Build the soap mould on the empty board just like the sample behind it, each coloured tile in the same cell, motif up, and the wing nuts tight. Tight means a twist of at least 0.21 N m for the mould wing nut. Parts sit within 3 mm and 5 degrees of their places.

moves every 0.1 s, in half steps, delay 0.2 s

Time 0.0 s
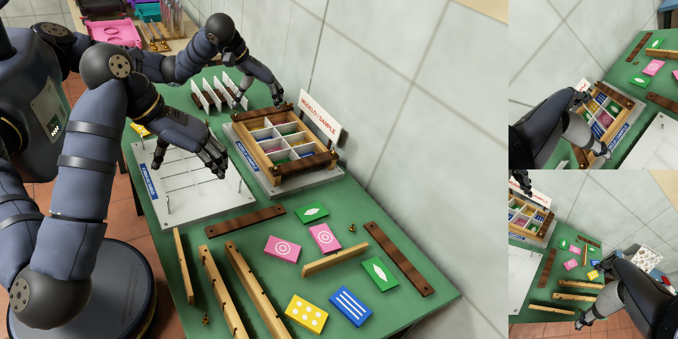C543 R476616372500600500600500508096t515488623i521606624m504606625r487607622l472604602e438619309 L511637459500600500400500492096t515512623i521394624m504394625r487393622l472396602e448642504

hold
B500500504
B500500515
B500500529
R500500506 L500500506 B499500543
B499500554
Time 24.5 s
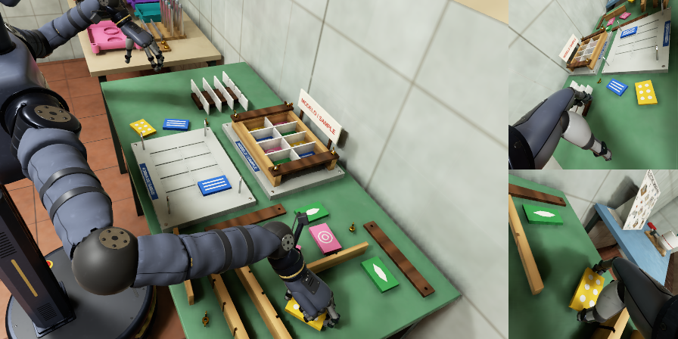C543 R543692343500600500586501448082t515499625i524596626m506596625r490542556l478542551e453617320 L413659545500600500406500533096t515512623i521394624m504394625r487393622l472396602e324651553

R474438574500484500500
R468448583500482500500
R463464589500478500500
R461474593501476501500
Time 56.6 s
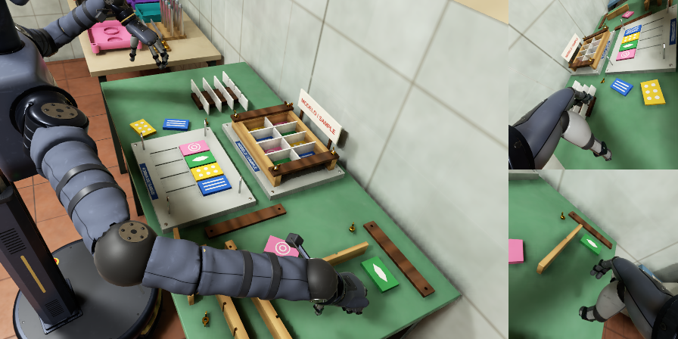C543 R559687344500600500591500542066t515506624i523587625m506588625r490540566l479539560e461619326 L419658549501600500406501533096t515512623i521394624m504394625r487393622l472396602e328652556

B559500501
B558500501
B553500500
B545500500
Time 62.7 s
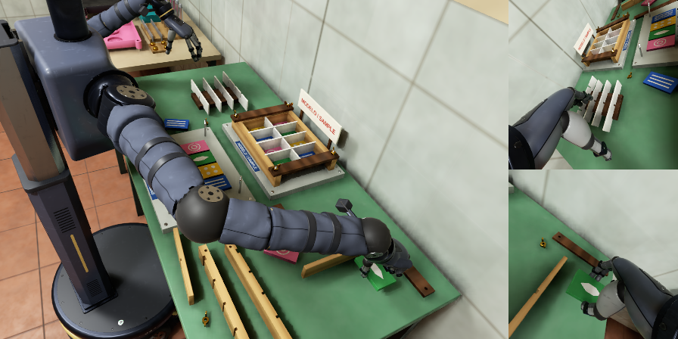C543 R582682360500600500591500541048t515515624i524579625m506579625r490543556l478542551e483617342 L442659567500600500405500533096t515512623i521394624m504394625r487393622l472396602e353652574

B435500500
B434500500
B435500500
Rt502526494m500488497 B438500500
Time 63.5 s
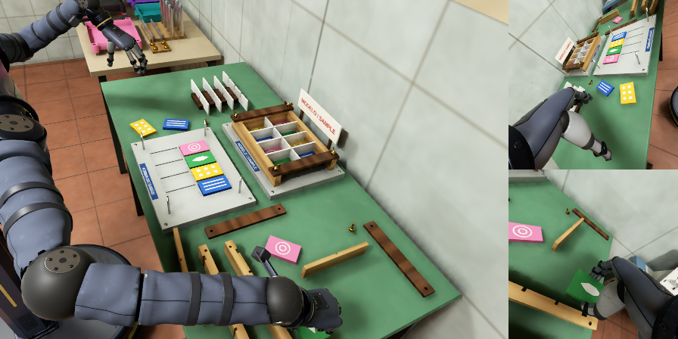C543 R537682328501600500591499541048t515515624i524579625m506579625r490543556l478542551e439617310 L398659534501600500405500533096t515512623i521394624m504394625r487393622l472396602e308652542

B473500500
B483500500
B493500500
hold
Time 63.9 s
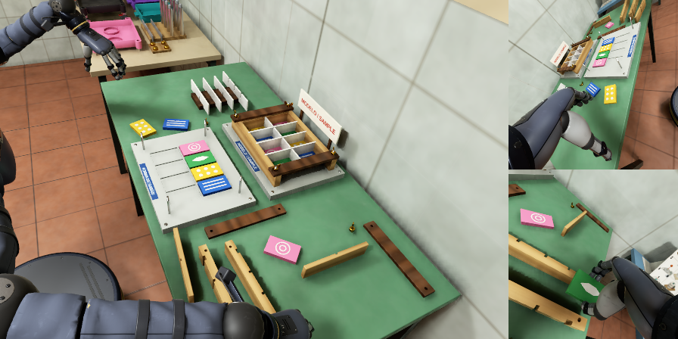C543 R523682318501600500591499541048t515515624i524579625m506579625r490543556l478542551e425617300 L384659524501600500405501533096t515512623i521394624m504394625r487393622l472396602e295652532

hold
hold
hold
hold
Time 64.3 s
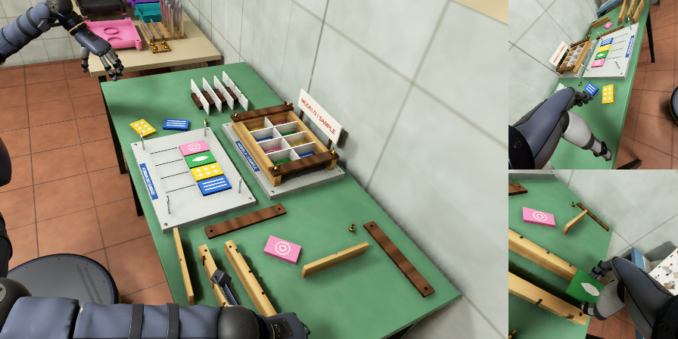C543 R522682317500600500591500541048t515516624i524579625m506579625r490543556l478542551e424617299 L383659524500600500405500533096t515512623i521394624m504394625r487393622l472396602e293652531

hold
hold
R489490520500492500500
R476480543500482500500
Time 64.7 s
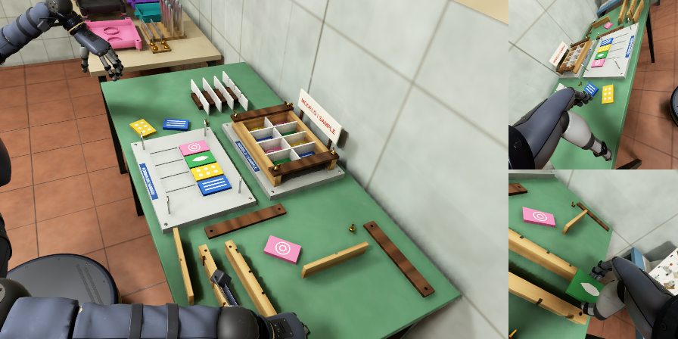C543 R522682317500600500591499541048t515515624i524579625m506579625r490543556l478542551e424617299 L383659524500600500405500533096t515512623i521394624m504394625r487393622l472396602e293652531

R462476563500474500500
R455478579500466500500
R453480588500462500500
R453482588500464500500
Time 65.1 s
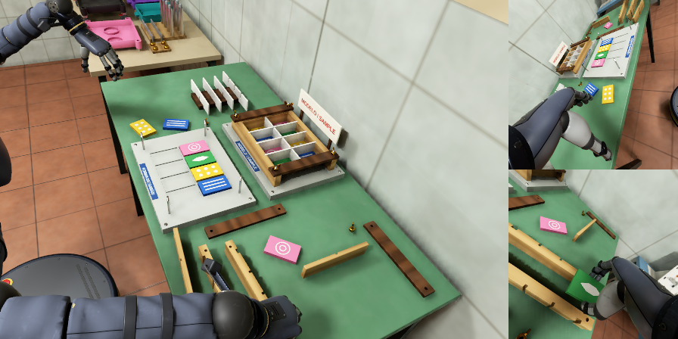C543 R517679326500600500586499552048t515516624i524579625m506579625r490543556l478542551e421616297 L383659524500600500405500533096t515512623i521394624m504394625r487393622l472396602e293652531

R451486586501464501500
R451486586501462501500
R453486588501464501500
R453488588500464500500
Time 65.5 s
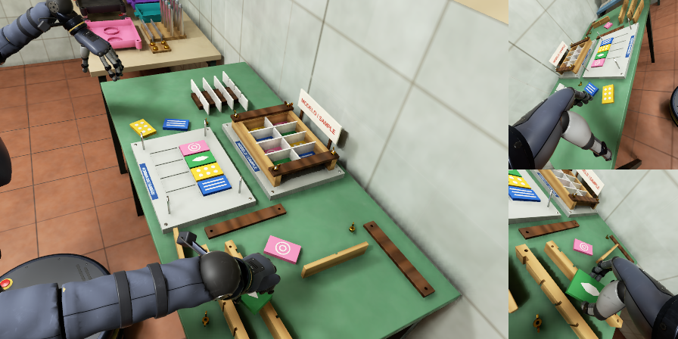C543 R507675345501600500568500574048t515516624i524579625m506579625r490543556l478542551e420615296 L383659524500600500405500533096t515512623i521394624m504394625r487393622l472396602e293652531

R453488588500462500500
R453486588501464501500
R453486588501464501500
R451486586499464501500
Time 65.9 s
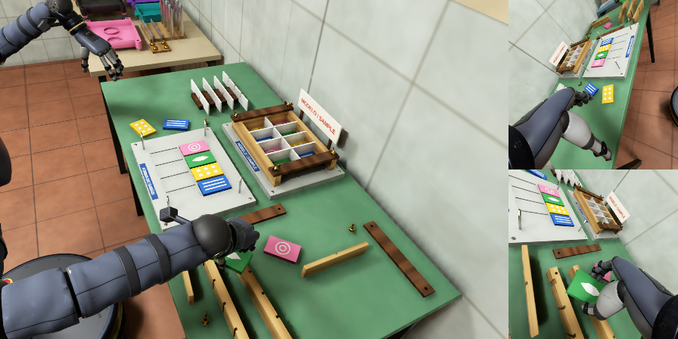C543 R496672364501600500544500590048t515516624i524579625m506579625r490543556l478542551e422616298 L383659524500600500405500533096t515512623i521394624m504394625r487393622l472396602e293652531

R453486588500464500500
R453486588501464501500
R453486585501464501500
R453488585500464500500e545510543
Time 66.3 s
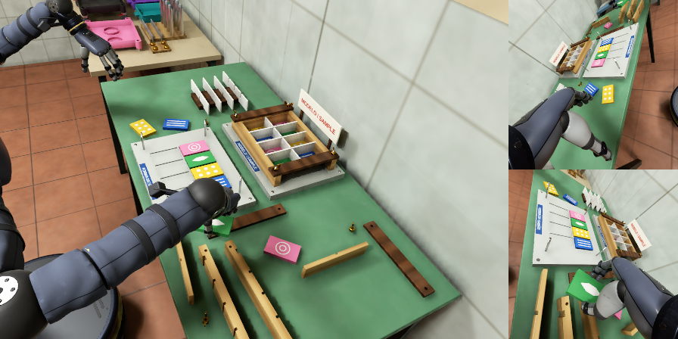C543 R486669384501600500518500598048t515516624i524579625m506579625r490543556l478542551e429619303 L383659524500600500405500533096t515512623i521394624m504394625r487393622l472396602e293652531

R453488588500462500500
R453490588500464500500
R453510585500466500500
R457530578501466501500
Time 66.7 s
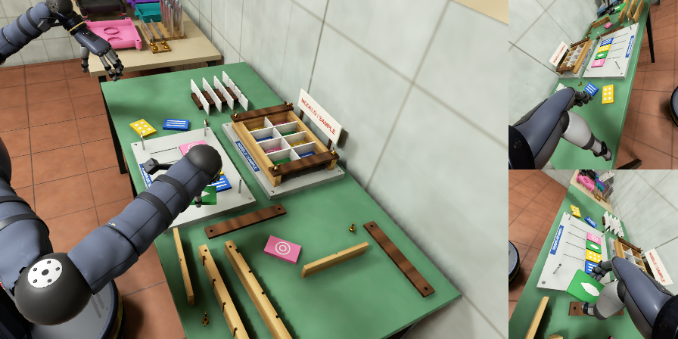C543 R475666403500600500489500599048t515516624i524579625m506579625r490543556l478542551e439621313 L383659524500600500405500533096t515512623i521394624m504394625r487393622l472396602e293652531

R465560563501472501500
R474580547500480500500
R481578532500488500500e514522532
R486564520500492500500
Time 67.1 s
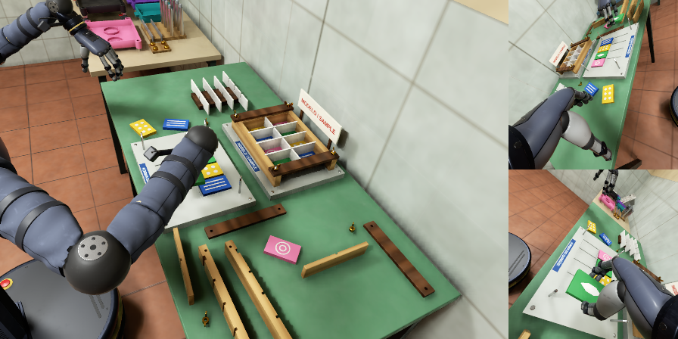C543 R466673420500600500465500594048t515516624i524579625m506579625r490543556l478542551e448627326 L383659524500600500405500533096t515512623i521394624m504394625r487393622l472396602e293652531

R493542513501494499500
R494526506
R499512501
hold
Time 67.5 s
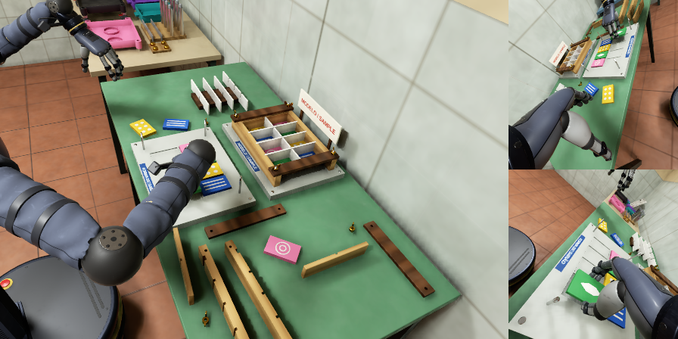C543 R463688426500600500458500591048t515516624i524579625m506579625r490543556l478542551e450631332 L383659524500600500405500533096t515512623i521394624m504394625r487393622l472396602e293652531

hold
hold
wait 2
R500506500501500501500
R500512500503502503500
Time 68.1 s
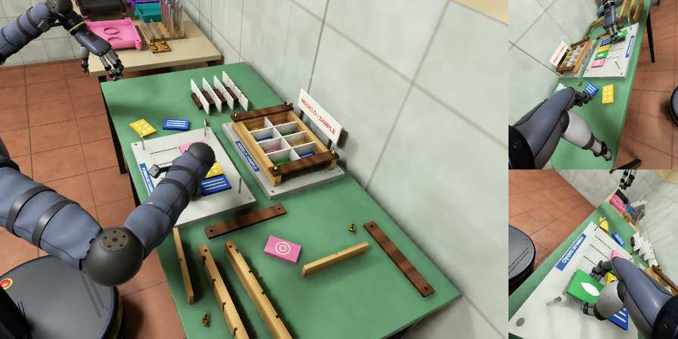C543 R463689426500600500458500591048t515516624i524579625m506579625r490543556l478542551e450632332 L383659524500600500405500533096t515512623i521394624m504394625r487393622l472396602e293652531

R500514500
R500512500
R500508500
R499508499t502520497i499490499m500491498
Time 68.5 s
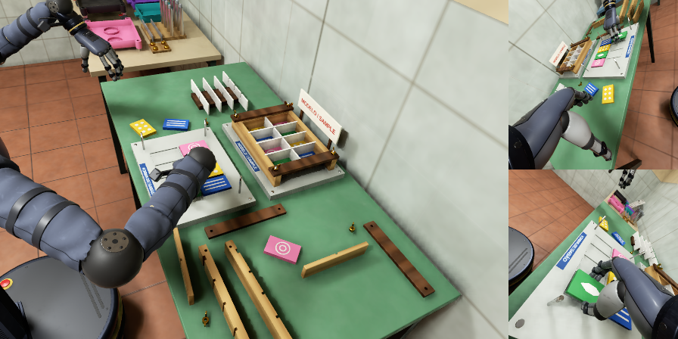C543 R463691426499600501458499591048t515516624i524579625m506579625r490543556l478542551e449633332 L383659524500600500405500533096t515512623i521394624m504394625r487393622l472396602e293652531

Rt501507500i500496500m500497500
Rt500499500i500501500m500501500
Rt500498500i500502500m500502500
Rt500497500i500503500m500503500
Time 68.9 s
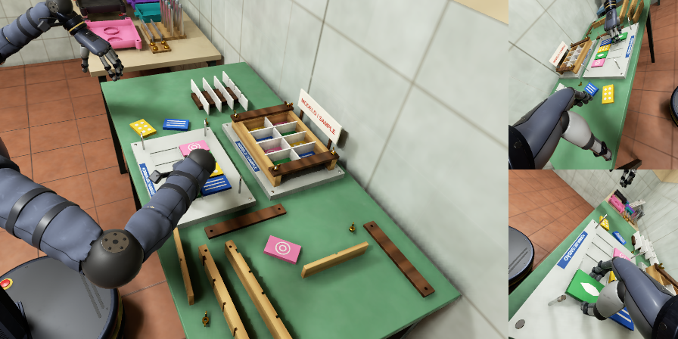C543 R463693426499600501458499591050t515514625i524579626m506580625r490543556l478542551e449634332 L383659524500600500405500533096t515512623i521394624m504394625r487393622l472396602e293652531

Rt500496500i500504500m500504500
Rt500493500i500505500m500505500r500498504l500498504
Rt500493500i500502500m500502500r500499503l500499503
Rr500498506l501498506
Rr500499504
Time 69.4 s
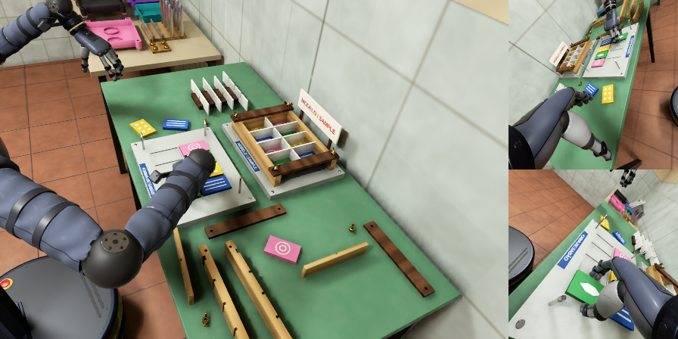C543 R463693426499600501458499591059t515510624i524584626m507585625r490543557l478541552e449634332 L383659524500600500405500533096t515512623i521394624m504394625r487393622l472396602e293652531

Rr500500504l500500503
Rr500500502l500500502
Rt500500499r500500502l500500502
Rt500501500r500500502
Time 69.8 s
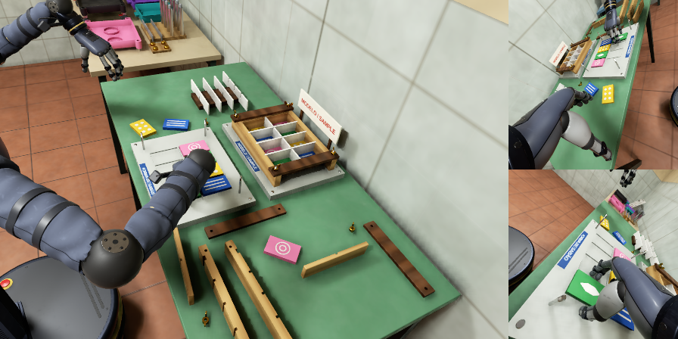C543 R463693426499600501458499591064t515506625i524585626m507585625r490541563l478539558e449634332 L383659524500600500405500533096t515512623i521394624m504394625r487393622l472396602e293652531

Rr500500502
R500496500t500502500r500499501
R503476500500502500500t500502500
R507454498500506500500
R518454490500518500500
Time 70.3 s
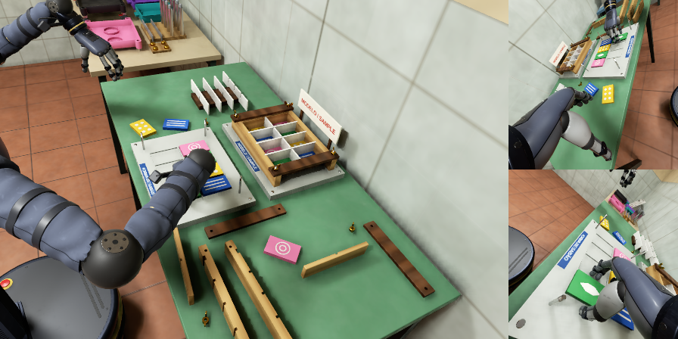C543 R463692426499600501458499591062t515508624i524585626m507585625r490540566l478539559e449634332 L383659524500600500405500533096t515512623i521394624m504394625r487393622l472396602e293652531

R529466481500530500500t500496500i500504500m500504500
R536478476500536500500t500488500i500513500m500513500
R538484478500536500500t500483500i500516500m500517500
R538488481500536500500
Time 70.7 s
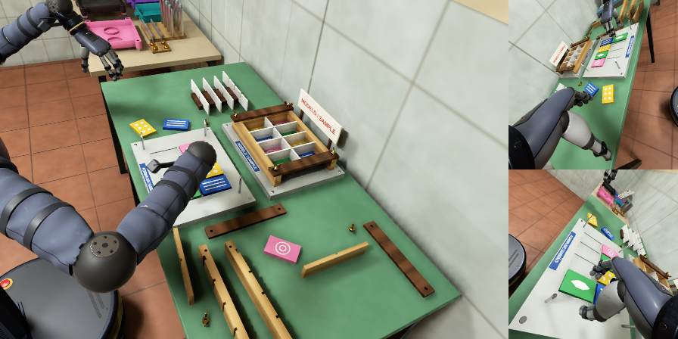C543 R468683423500600501474499597067t515506624i524587626m507588625r490540566l478539559e448630328 L383659524500600500405500533096t515512623i521394624m504394625r487393622l472396602e293652531

R536488479500536500500i500506499
R536490479501536499500
R536490479501534499500
R536492476500534500500
